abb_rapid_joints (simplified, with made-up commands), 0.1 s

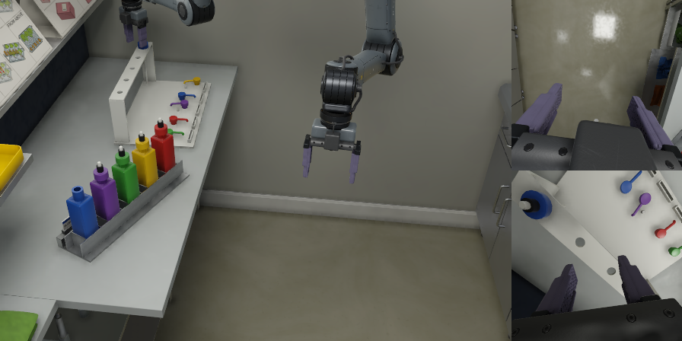R joints -1 9 106 84 -32 -93 -73, -30 -674 262, 0 0 -100, 2 100 0, 58. L joints -18 3 9 124 20 -98 -2, 343 352 359, 16 7 -99, 42 -91 0, 94. Torso joints 775. Base. Camera 1325 870 1183, -64 -48 -60, -60 80 1
T_ROB_R: MoveAbsJ [-1.0,8.6,106.0,83.6,-31.8,-92.7,-72.7], v10, fine, tool0;
T_ROB_R: g_MoveTo 58.0;
T_ROB_L: MoveAbsJ [-17.7,3.3,9.1,124.3,20.4,-98.3,-2.3], v10, fine, tool0;
T_ROB_L: g_MoveTo 94.0;
Set_torso [775.5];
Set_base [0.0,0.0,0.0];

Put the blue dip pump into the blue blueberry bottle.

T_ROB_R: MoveAbsJ [-5.9,16.0,110.3,72.8,-38.4,-90.1,-84.3], v500, fine, tool0;
T_ROB_L: MoveAbsJ [-17.7,3.3,9.1,124.3,20.4,-98.3,-2.2], v10, fine, tool0;
